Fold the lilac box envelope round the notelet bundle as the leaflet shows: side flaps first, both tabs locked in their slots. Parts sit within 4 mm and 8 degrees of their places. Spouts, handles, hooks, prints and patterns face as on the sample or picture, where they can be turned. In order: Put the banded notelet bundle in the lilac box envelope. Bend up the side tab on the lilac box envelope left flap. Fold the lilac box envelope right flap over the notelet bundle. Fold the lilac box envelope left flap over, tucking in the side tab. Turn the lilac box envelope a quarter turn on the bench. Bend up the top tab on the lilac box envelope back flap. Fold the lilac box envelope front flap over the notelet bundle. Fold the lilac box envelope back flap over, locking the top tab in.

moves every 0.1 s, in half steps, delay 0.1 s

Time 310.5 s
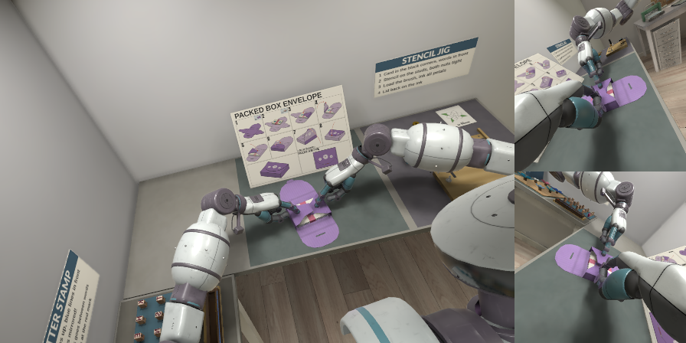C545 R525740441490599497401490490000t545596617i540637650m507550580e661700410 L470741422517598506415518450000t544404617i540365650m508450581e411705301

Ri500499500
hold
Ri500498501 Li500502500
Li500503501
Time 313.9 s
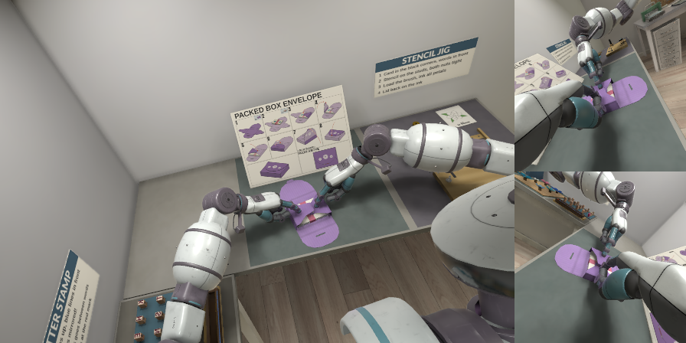C545 R525741441490599497401490490000t545596617i540636649m507550580e660700410 L471741423517598506415517450000t544404617i540364650m508450581e412705302

hold
hold
hold
L503502500
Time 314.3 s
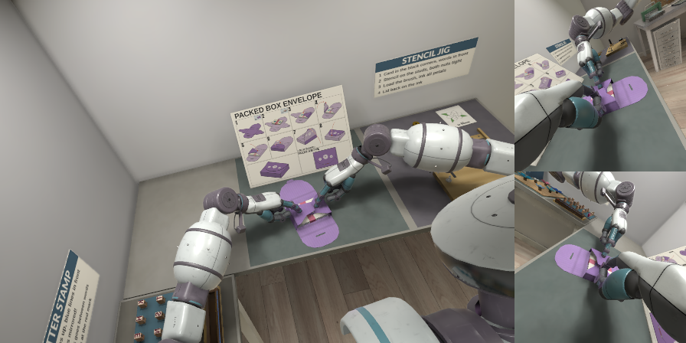C545 R525741441490599497401490490000t545596617i540636650m507550580e660700410 L472741423517598506415517450000t544404617i540364650m508450581e412705302

L504502502i500499500
L504502502
hold
Ri500498500
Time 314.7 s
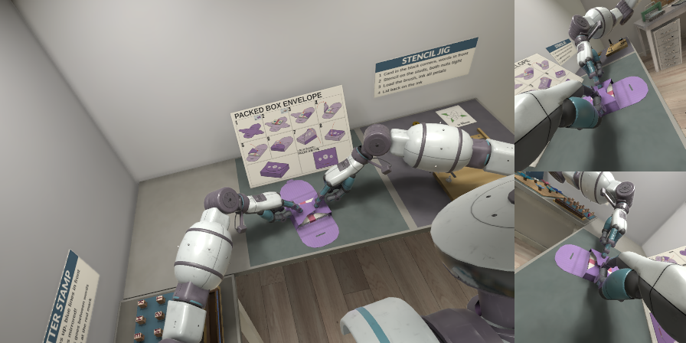C545 R525741441490599497401489490000t545596617i540636650m507550580e661700410 L472741423517598506415517450000t544404617i540363650m508450581e412705302

Li500499499
hold
Li500500499
Li500501500
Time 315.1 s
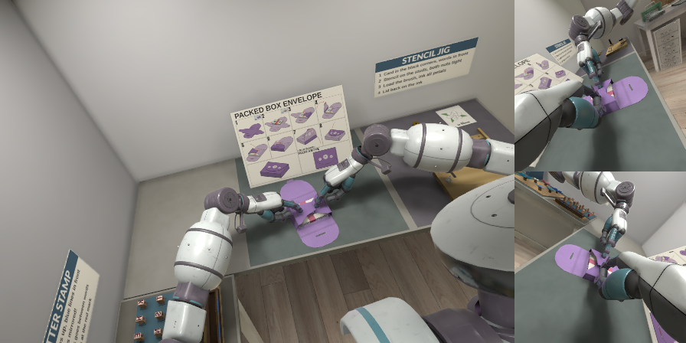C545 R525741441490599497401490490000t545596617i540636649m507550580e660700410 L472741423517598506415517450000t544404617i540363649m508450581e412706302

hold
Li500501501
hold
hold
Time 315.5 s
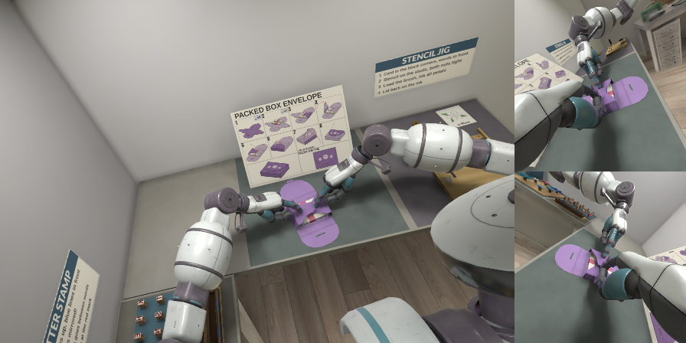C545 R525741441490599497401490490000t545596617i540636649m507550580e660700410 L472741423517598506415517450000t544404617i540364650m508450581e412706303

L497498500
L494498500
R497502500i499499501 L490496498
R496502498 L489498496
R496502498 L489500496
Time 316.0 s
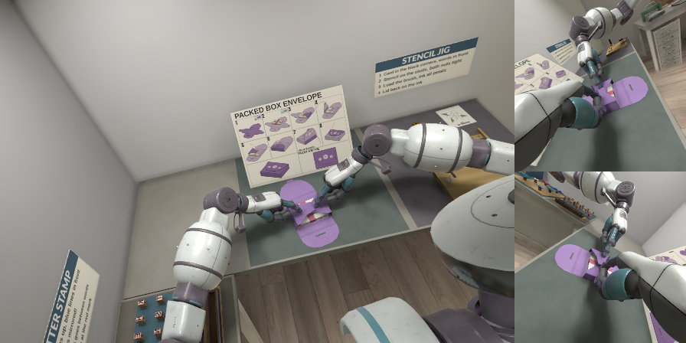C545 R525741441490599497401490490000t545596617i540636649m507550580e660700410 L471741423517598506415517450000t544404617i540364650m508450581e412705302

R497502500 L492502497
hold
hold
Ri501500500
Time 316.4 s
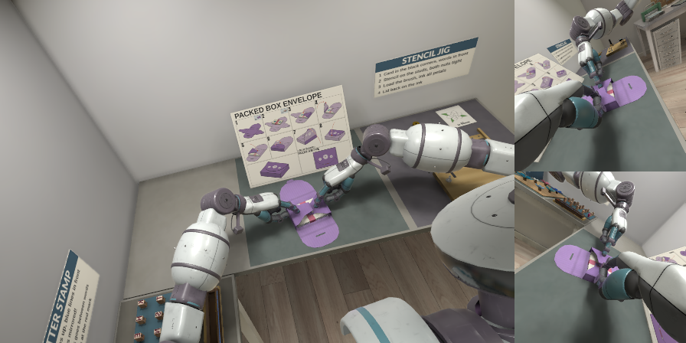C545 R524741440490599497401489490000t545596617i540635650m507550580e660700410 L470740422517598506415518450000t544404617i540364650m508450581e411705301

hold
Li500501500
hold
L497500500
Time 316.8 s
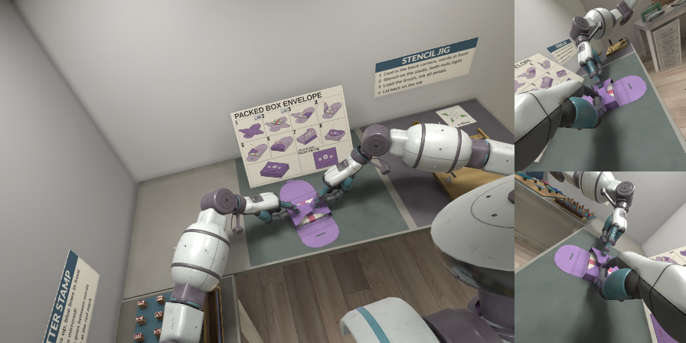C545 R524741440490599497401489490000t545596617i540636650m507550580e660700410 L470740422517598506415517450000t544404617i540364650m508450581e411705301

L497502500
Ri500501500
L500504500i500502501
hold
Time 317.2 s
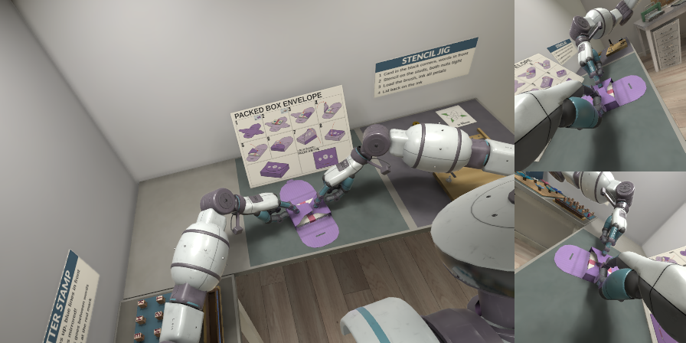C545 R524741440490599497401489490000t545596617i540636650m507550580e660700410 L469741422517598506415518450000t544404617i540364649m508450581e411705301

hold
Ri499500500
hold
hold
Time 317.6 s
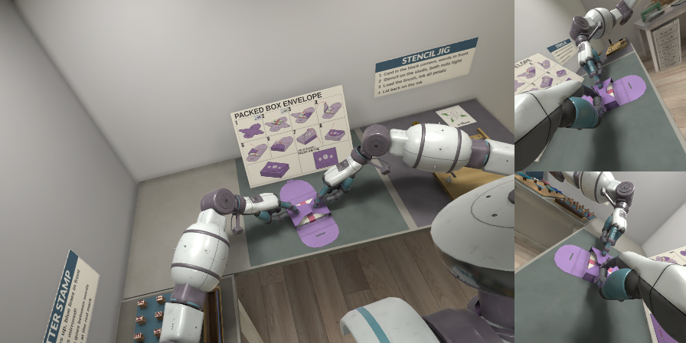C545 R524741440490599497401490490000t545596617i540637649m507550580e660700410 L469741422517598506415517450000t544404617i540364650m508450581e411705301

Ri500499500
R501502502
Ri500498500 L500502500i500501500
L501504502
hold
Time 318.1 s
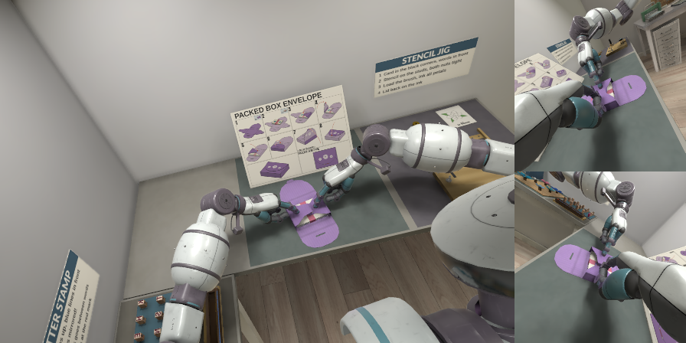C545 R524741440490599497401490490000t545596617i540637649m507550580e660700410 L469741422517598506415518450000t544404617i540364650m508450581e411705301

Ri499498501
Li500500501
hold
L500502500
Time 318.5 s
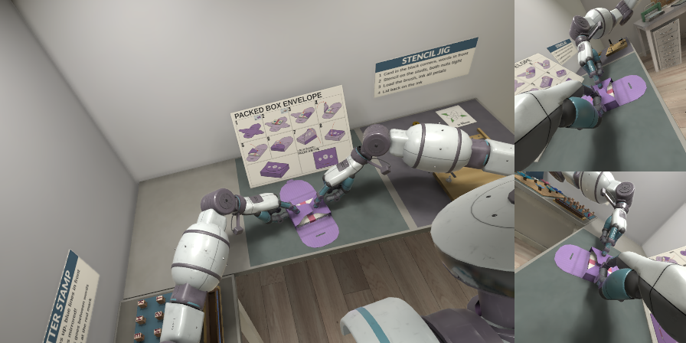C545 R524741440490599497401490490000t545596617i540636649m507550580e660700410 L470741422517598506415518450000t544404617i540363650m508450581e411705301

Li500501500
Li500502500
hold
Ri500498501
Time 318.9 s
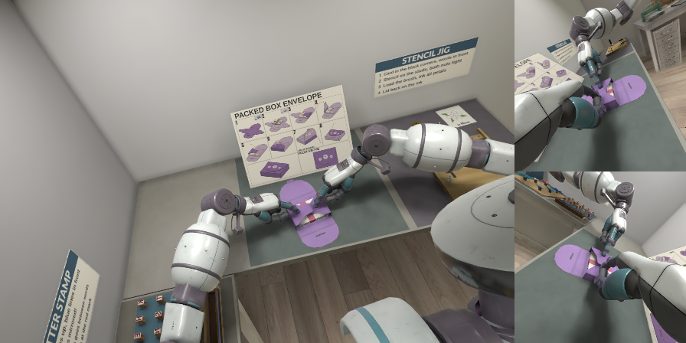C545 R524741440490599497401490490000t545596617i540636649m507550580e660700410 L470741422517598506415518450000t544404617i540363649m508450581e412705301

L497502500i500502501
hold
L496502498
hold
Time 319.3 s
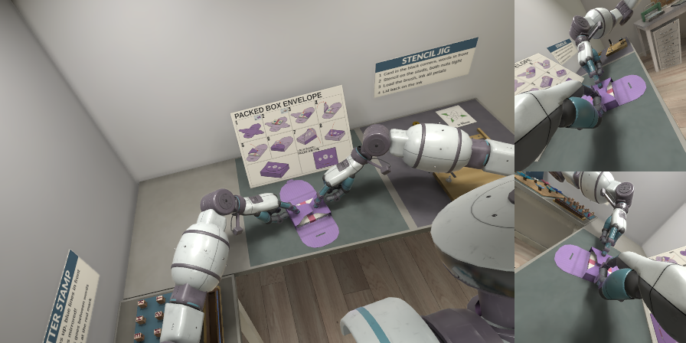C545 R524741440490599497401489490000t545596617i540636650m507550580e660700410 L469741422517598506415518450000t544404617i540363649m508450581e411705301

Li499503501
hold
Ri499498501
hold
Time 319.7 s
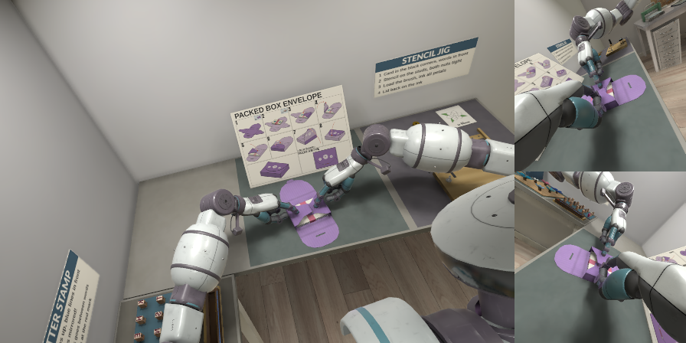C545 R524741440490599497401489490000t545596617i540636650m507550580e660700410 L469741422517598506415518450000t544404617i540364650m508450581e411705301

hold
Li500502501
hold
Ri500497501
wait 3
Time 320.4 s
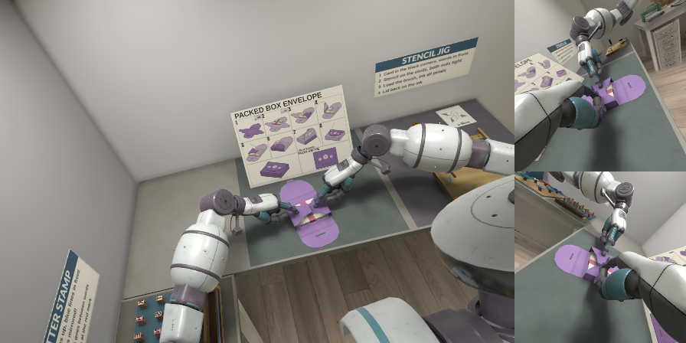C545 R524741440490599497401489490000t545596617i540636650m507550580e660700410 L469741422517598506415518450000t544404617i540364650m508450581e411705301

Li501502500
Ri499498500
L501500502
Ri500499500 L501496502
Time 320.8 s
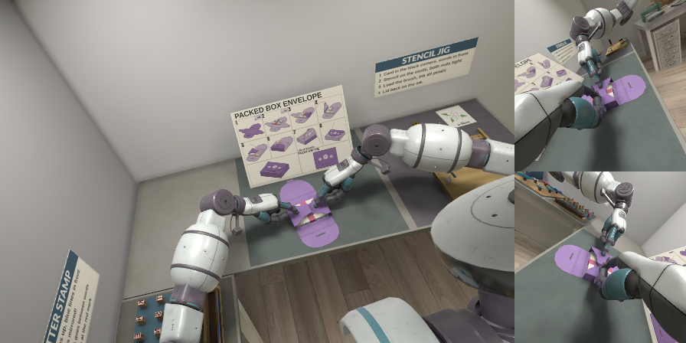C545 R524741440490599497401489490000t545596617i540635650m507550580e660700410 L469741422517598506415518450000t544404617i540365650m508450581e411705301

Ri500498501 L501494502
Li500501501
Ri500498501
Ri500499501
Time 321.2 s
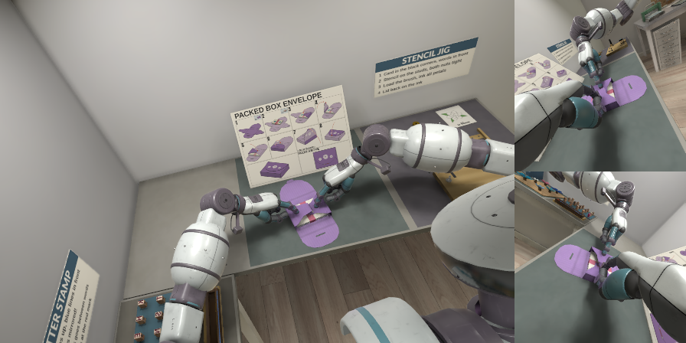C545 R524741441490599497401489490000t545596617i540635650m507550580e660700410 L469740422517598506415517450000t544404617i541365650m508450581e411705301

Li499500500
Li499499500
Ri499499500
L496502498
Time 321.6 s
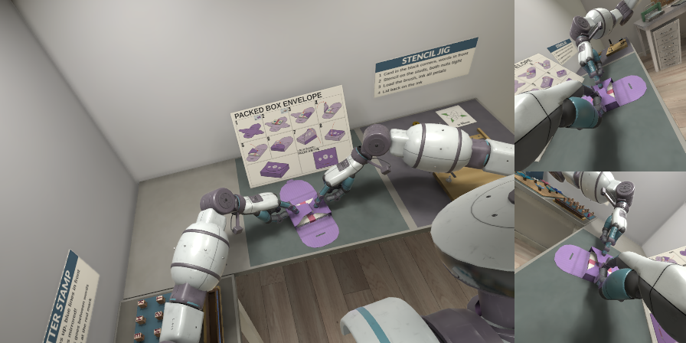C545 R525741441490599497401489490000t545596617i540636650m507550580e660700410 L469740422517598506415517450000t544404617i540365650m508450581e411705301

L493504498
L496504498i500500499
L500506500
Ri500500501
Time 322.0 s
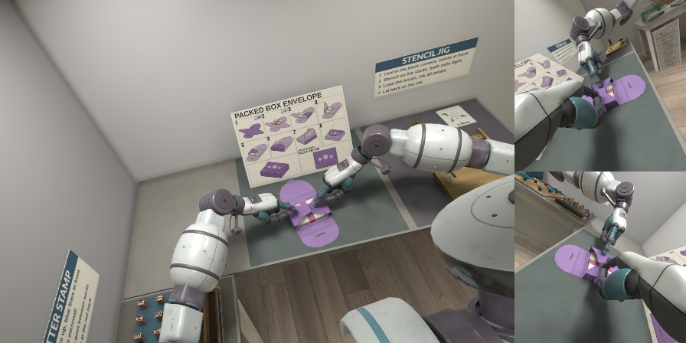C545 R524741440490599497401489490000t545596617i540636650m507550580e660700410 L468741422517598506415518450000t544404617i540364650m508450581e411705301

hold
R500502500 Li500501501
Ri500499500 Li500502501
hold
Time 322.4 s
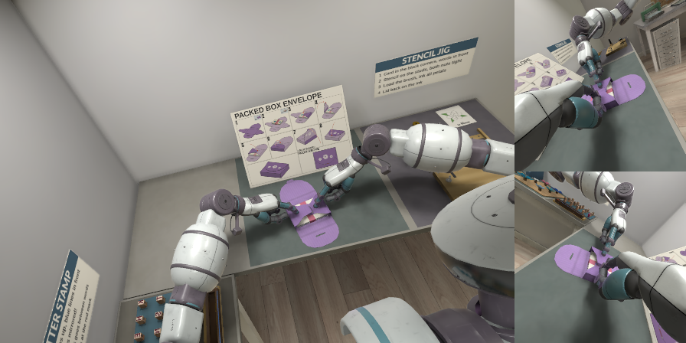C545 R525741440490599497401489490000t545596617i540637650m507550580e660700410 L469741422517598506415517450000t544404617i540363649m508450581e411705301

hold
Ri500499500
hold
L501502502
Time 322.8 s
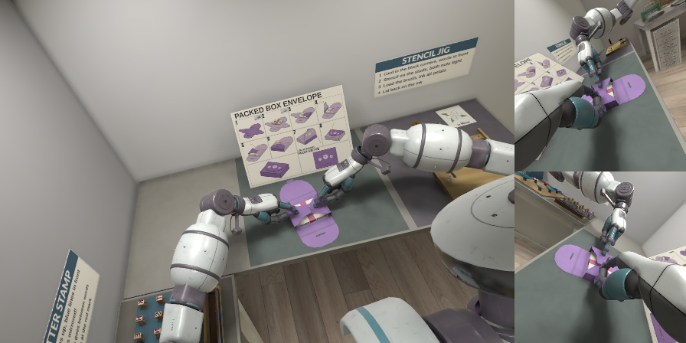C545 R525741440490599497401489490000t545596617i540637649m507550580e660700410 L469741422517598506415517450000t544404617i540364649m508450581e411705301

Ri500498500 L504502502
L504502502i501500501
L504502502
Ri500497501 L504502502
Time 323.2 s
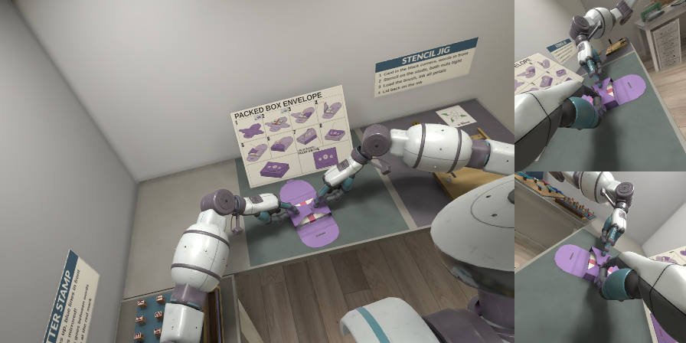C545 R524741440490599497401490490000t545596617i540636649m507550580e660700410 L469741422517598506415518450000t544404617i540363650m508450581e411705301

Li500499500
Ri500498501
Li500499499
hold
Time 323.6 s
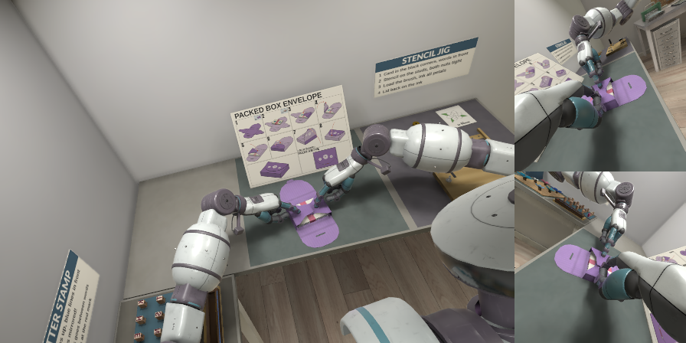C545 R524741440490599497401490490000t545596617i540635649m507550580e660700410 L470741422517598506415518450000t544404617i541362650m508450581e412705301

Ri499498501
R500498500 Li499502501
R497494500 Li499504501
R497492500i500499501
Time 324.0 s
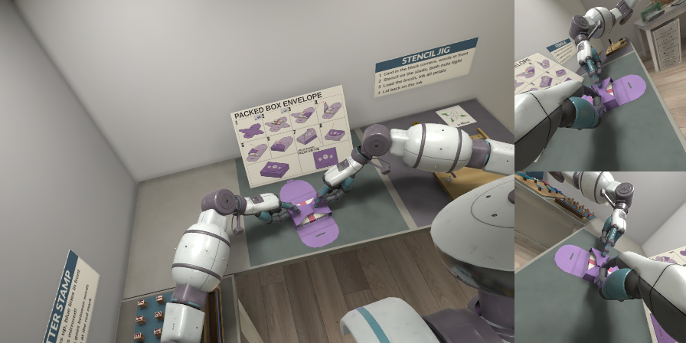C545 R525740440490599497401490490000t545596617i540635650m507550580e660700410 L470742422517598506415517450000t544404617i540362649m508450581e412705301

R497492500 Li499504501
R500494500i501501500
Ri501501500
Ri500502499 Li500502501
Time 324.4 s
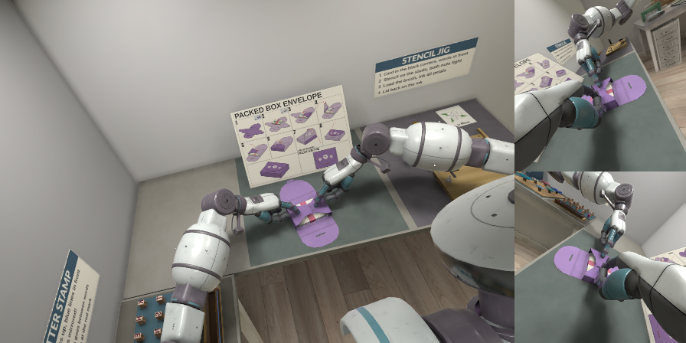C545 R524739440490599497401490490000t545596617i540634650m507550580e660700410 L470741422517598506415518450000t544404617i540364649m508450581e412705301

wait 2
R501494502 L500496500
R502488506500498500500 L497488497500498503500
R514482519502492496500 L490480485497494508500
R526482536503486495500 L479476470495488512500i500499500
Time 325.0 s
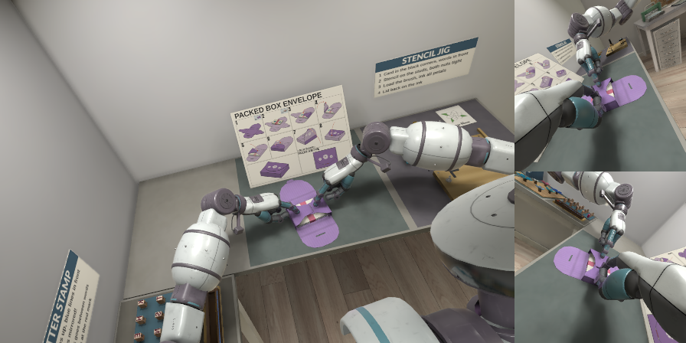C545 R525738441490599497401490489000t545596617i540636650m507550580e660699411 L470741422516598506415517450000t544404617i540365650m508450581e411705301

R538484552505480490500e492470515 L471478458493484517500
R540492555504478489500e489472515 L469486455492482518500
R531510545503482492500e488482511 L478506466493486514500
R517530528503490495500e489502502 L488528481495492510500
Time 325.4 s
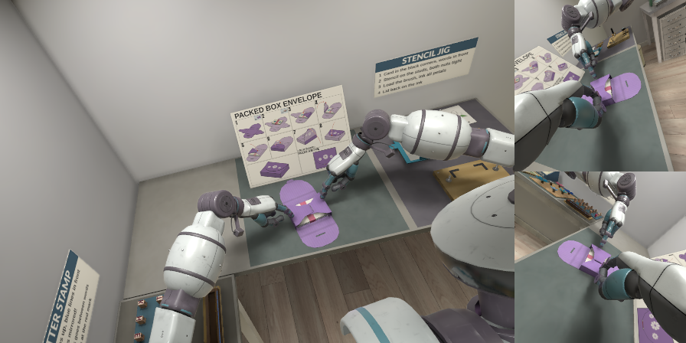C545 R531735450496600499403496477000t545596617i540636650m507550580e658694413 L464737415505600503419506441000t544404617i540364650m508450581e407697294

R505538512502496496500 L499536493
R497532503 L503530497
R490518504 L510516496500502500500
R484508506500504500500 L517506493500504500500
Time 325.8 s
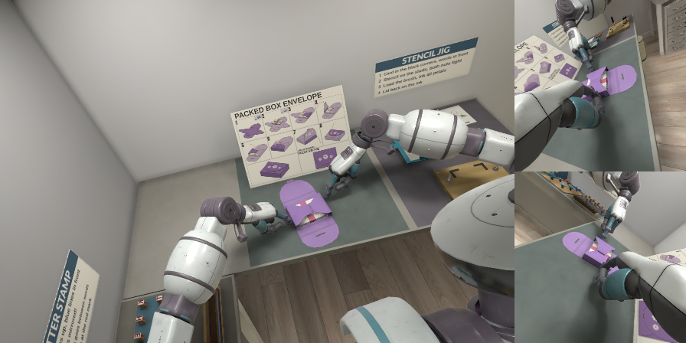C545 R534741453498600500404498472000t545596617i540636650m507550580e657696413 L463742412501600501421501438000t544404617i540364650m508450581e407697291

R481500514500506500500 L522500489500506500500
R476500518500508500500 L525502483500508500500i500499499
R470500521500510500500 L531502481500510500500
R463500519500512500500i501501500 L536500484499512498500e500500503
